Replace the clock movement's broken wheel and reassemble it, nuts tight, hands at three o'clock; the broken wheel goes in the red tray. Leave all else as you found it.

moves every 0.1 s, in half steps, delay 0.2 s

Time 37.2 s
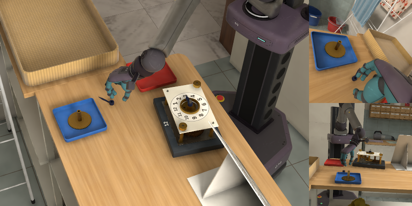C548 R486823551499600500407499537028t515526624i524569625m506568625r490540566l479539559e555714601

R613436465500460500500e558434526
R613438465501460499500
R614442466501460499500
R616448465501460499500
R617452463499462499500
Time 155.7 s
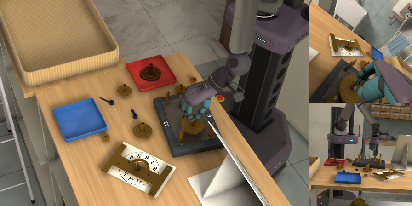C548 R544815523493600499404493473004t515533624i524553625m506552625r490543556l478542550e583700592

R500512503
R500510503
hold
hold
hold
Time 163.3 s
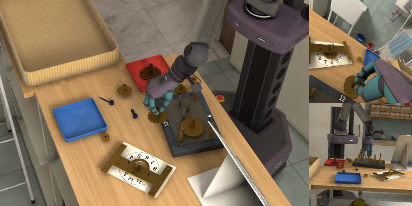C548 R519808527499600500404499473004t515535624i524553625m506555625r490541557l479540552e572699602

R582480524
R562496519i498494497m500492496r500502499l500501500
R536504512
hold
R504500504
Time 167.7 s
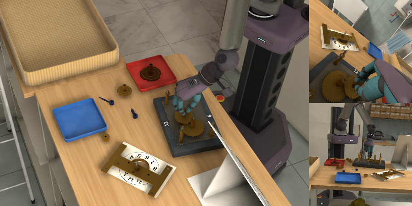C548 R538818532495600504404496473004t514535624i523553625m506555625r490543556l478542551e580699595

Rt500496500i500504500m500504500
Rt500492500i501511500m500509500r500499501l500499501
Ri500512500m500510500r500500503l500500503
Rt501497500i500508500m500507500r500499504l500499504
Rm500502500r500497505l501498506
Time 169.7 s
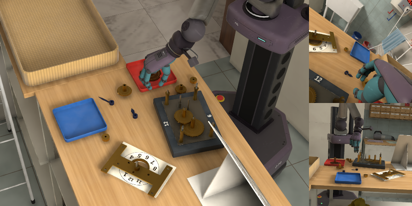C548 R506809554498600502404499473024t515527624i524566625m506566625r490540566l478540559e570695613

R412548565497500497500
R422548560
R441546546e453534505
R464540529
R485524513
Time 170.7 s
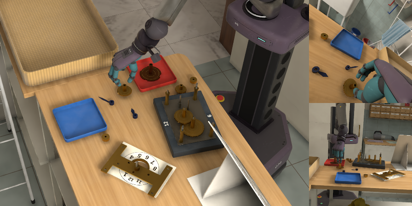C548 R486823569500600500404500473024t515527624i524566625m506566625r490540566l478540559e557704615

R501526501
R503534500
R503532500
R501522501
hold
hold
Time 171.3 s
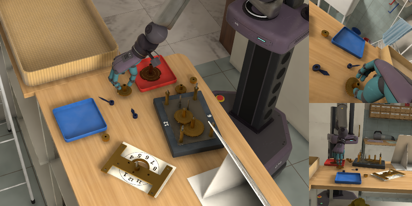C548 R486829569500600500404500473024t515527624i524566625m506566625r490540566l478540559e556707608

hold
Rt500504500i500496500m500495500
hold
Ri500496500m500495500
Rt500503500i500496500m500495500
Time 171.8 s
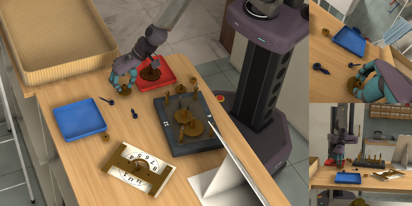C548 R486830569500600500404500473017t515530624i524563625m506562625r490540566l478540559e556707608

Rt500503500i500496500m500495500
Rt500503500i500496500m500495500
Rt500504500i500495500m500495500
Rt500499500i500495500m500495500
Ri500495500m500500499
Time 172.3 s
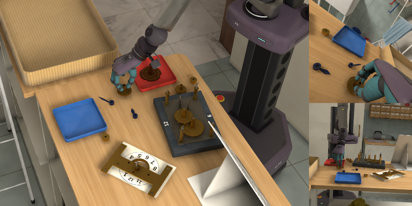C548 R486830569500600500404500473009t515533624i524557625m506556626r490540566l478540559e556707608

Ri500495500m500501499
Rt500507499i499499499m500497499
Rt500511497i498497498m499494498r500500497l501500498
Rt500507499i499499499m499495499
R501496501t500507498i499497498r500500497l501500497
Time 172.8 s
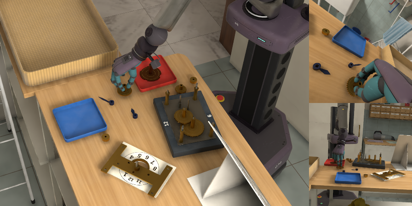C548 R486830569500600500404500473006t515533624i524554625m506554625r490540565l478540559e556707608

R501490501t500508498i499496498m500496498r500500497
R504480501m500495498l501500498
R510466498r500500497l500500498
R528450488l500500498
R551438477t500509497m500495497r500501497l500500498
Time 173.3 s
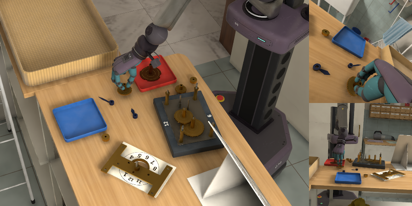C548 R486827569500600500404500473005t515533624i523554625m506554626r490540561l479540555e557706610

R573430465t500511497i499496499m500494497l500501498
R587428459t500512497i499495499r500501498l500501498
R593428456t500512496i499495498r500501498l500501498e560454522
R596428456m499493496e558456523
R596432456r499501499l500501499e557462522
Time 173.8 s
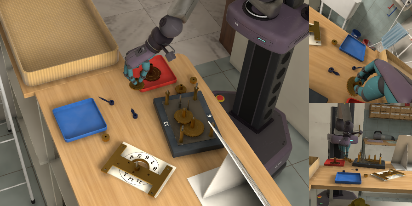C548 R501812561499600500404499473005t516534624i523554625m506554626r490541557l478541552e569695614

R601440454t499511496r499501499
R604460451
R610478448
R610496448
R605506449
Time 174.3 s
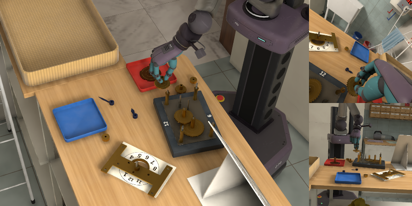C548 R523801551499600500404500473004t515535624i524554625m505553625r490542556l478542551e581689616

R587516459
R565522471
R537518485
hold
R504500501499500499500
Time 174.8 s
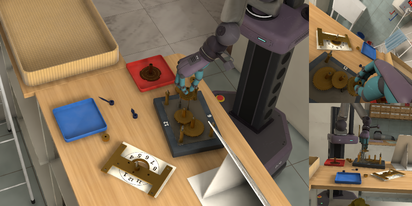C548 R541805542499600501404500473004t515535624i524554625m505553625r490542556l478542551e586689610

R500498503
hold
hold
R500500503499500504500e499502499
R503500503497500509500e503502494
R503504503497500509500
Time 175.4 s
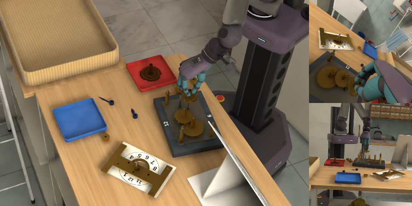C548 R541805542500600500404500473004t515535624i524554625m505553625r490542556l478542551e586689610

R503508503
R501512504500500503500t498511497r500501500
R500514503
R500512503
R500512503
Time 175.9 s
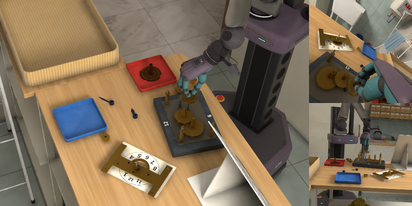C548 R541807542495600499404495473004t514535624i524554625m505553625r490543556l478542551e586690608

R500510503
R500512503
R500512503
R500512503
R500512503
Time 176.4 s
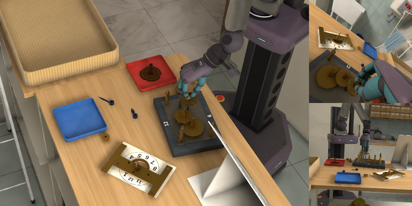C548 R541810542495600499404495473004t514535624i524554625m505553625r490543556l478542551e585691606

R500512503
R500512503
R500512503
R500512503
R500512503
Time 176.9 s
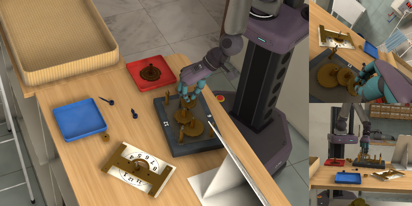C548 R541813542495600499404495473004t514535624i524554625m505553625r490543556l478542551e584692604

R500512503
R500512503
R500512503i499496499m500493496
R500512503
R501512501
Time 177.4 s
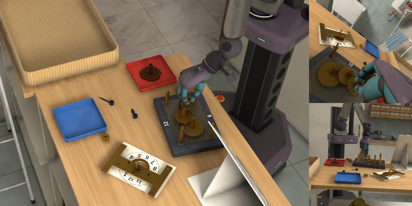C548 R541816542495600499404495473004t514535624i524554625m505553625r490543556l478542551e583694602

R501508501
R500504503
hold
hold
Rt500509497m500494497
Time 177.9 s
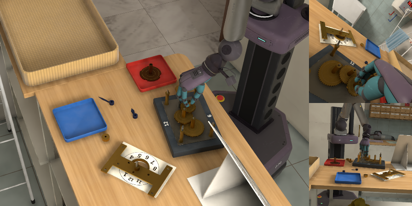C548 R541818542495600499404495473004t514535624i524554625m505553625r490543556l478542551e583695600

Rt500504499i500499500m500497499
Rt500499500i500501500m500501500
Rt500497500i500503500m500503500
Rt500496500i500505500m500505500
Rt500491500i501512500m500512500r500498504l501498502
Rt500495500i500510500r500499503l501498503
Rt501498500i500506500r500498507l501498506
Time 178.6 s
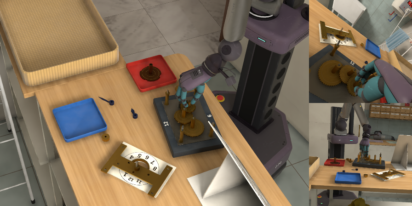C548 R541819542495600499404495473016t514529624i524561625m506560625r490542557l478541551e582695600

Rm501502500r500499505
R500486503r500500504l500499503
R500468503r500500502l500500502
R499442507r500500502
R499422516l500500502
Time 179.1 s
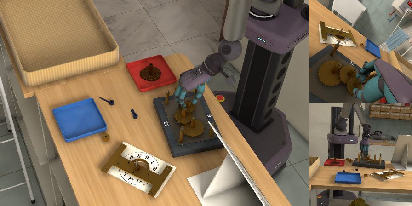C548 R541817542495600499404495473025t515527624i524567625m506566625r490541564l478539558e583694602

R494426550499500499500
R488448589500500497500
R483492612501500496500
R483536612501500496500r500499501
R486574601501502496500l501500500e475508497
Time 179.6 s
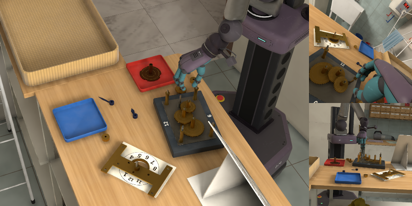C548 R540804554496600499404496473025t515527624i524567625m506567625r490541565l478539560e590686616

R488594589501502496500e450522477
R491592569501500496500
R495580548501500496500
R499552527500500497500
hold
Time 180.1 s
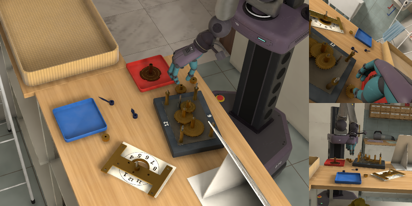C548 R537824572500600500404500474025t515527624i524567625m506567625r490540566l479539560e581690613

hold
hold
R500498503
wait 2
R500500503
R499500504
hold
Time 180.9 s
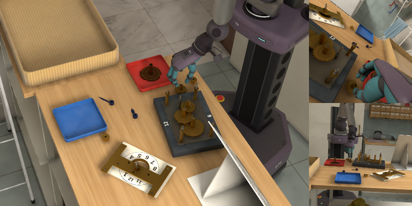C548 R537825573500600500404500474025t515527624i524567625m506567625r490540566l479539560e578692612

hold
hold
R500512503
R501524501
R501534501
R501532501
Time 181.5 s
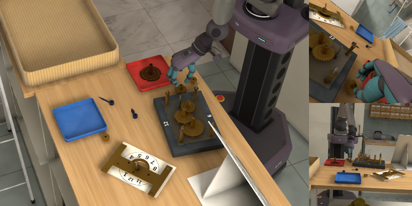C548 R537827573500600500404500474025t515527624i524567625m506567625r490540566l479539560e575693611

R503522503
hold
R500502503
hold
hold
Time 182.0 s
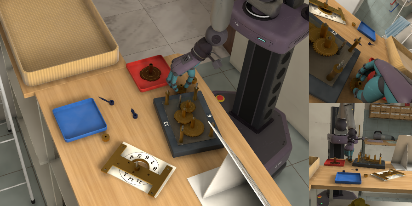C548 R537832573500600500404500474025t515527624i524567625m506567625r490540566l479539560e571696609

Rt500505500i500495500m500496500
hold
Ri500495500m500496500
Rt500504500i500495500m500496500
Rt500504500i500495500m500496500
Rt500504500i500494500m500496500
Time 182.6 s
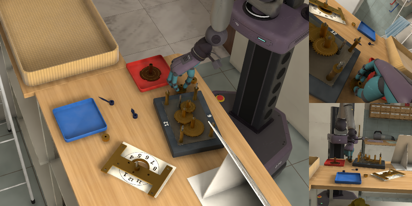C548 R537832573500600500403500474015t515531624i524561625m506562625r490540566l479539560e571696609

Rt500499500i500494500m500496500
Ri500494500m500496501
Ri499499499m500496500
Rm500495500
Rt500505499i499497499m500499499
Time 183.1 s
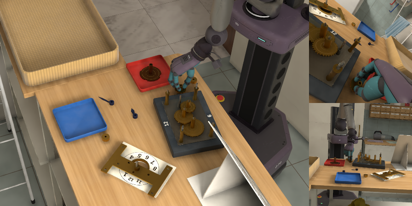C548 R537832573500600500403500474008t515532625i525554626m507556626r490540566l479539560e571696609

Rt501510498i499494499m500498499r500501498l500501498
Rt501512497i499492499m499497498r500500497l501500497
Rt501510497i499494498r500500497l501500497
Rt501511497i498493498m499496498r500500497l501500497
R500496503t501510497r500500497
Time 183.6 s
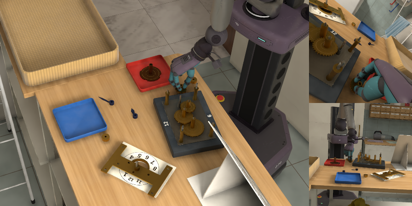C548 R537832573500600500404500474005t515534624i524552626m506554625r490540564l479539557e571696609

R500486503m500496498r500500497l500500498
R500472503t501511497i498493497r500500497l500500498
R499452493
R500430477r500501497l500501498
R497414455t502512496m500495497
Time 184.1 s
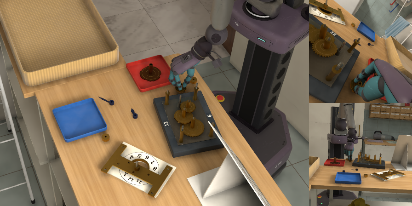C548 R537829573500600500403500474004t514534624i524552626m506554625r490540560l479539554e575693611

R495404436t503513496i498492497m500494497
R495412419r500501499l500501499
R492428405
R493454407r499501499l500501499
R493478418
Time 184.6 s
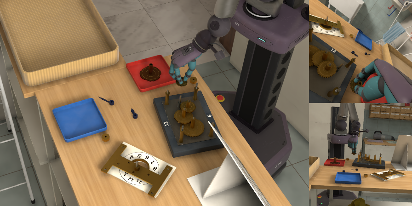C548 R536811561500600500403500474004t514534624i524552626m506554625r490541557l478541552e587687615

R496494443
R500500472r500502499
hold
hold
hold
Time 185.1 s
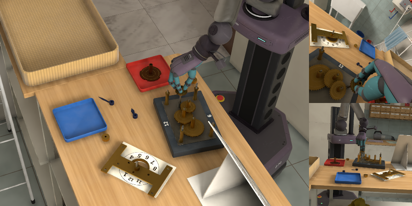C548 R534807547500600500403500474004t514534624i524552626m506554625r490543556l478542551e584689611

R500500503499500501500
R497500503494500503500
R500500503493500504500
R500504503
R500508503496500501500
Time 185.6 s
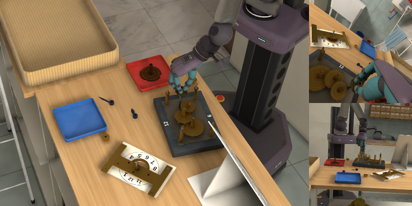C548 R534807547499600499404499474004t514534624i524552626m506554625r490543556l478542551e585689610

R500512503
R500512503
R500512503
R500512503
R500512503
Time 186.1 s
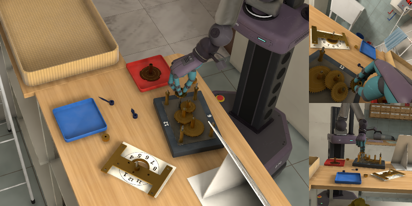C548 R534810547498600496404497474004t514534624i524552626m506554625r490543556l478542551e585690609

R500512503
R500512503m500495498
R500512503
R500512503
R500512503
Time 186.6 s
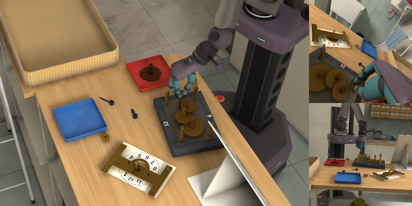C548 R534813547498600496404497474004t514534624i524552626m506554625r490543556l478542551e584691606

R500512503
R501512501
R501512501
R501512501
R500512503
